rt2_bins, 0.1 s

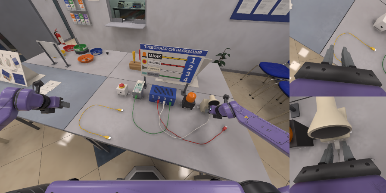R 497 -460 871, 49 -13 -86, -26 -97 0, 32. L 448 454 1016, 50 7 -86, 15 -99 0, 28. Base. Head 0 49. Camera 129 0 1456, 66 0 -75, 0 -100 0

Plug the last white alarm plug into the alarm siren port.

0 128 128 128 128 128 129 169 128 128 128 128 128 128 180 128 128 128 128 128
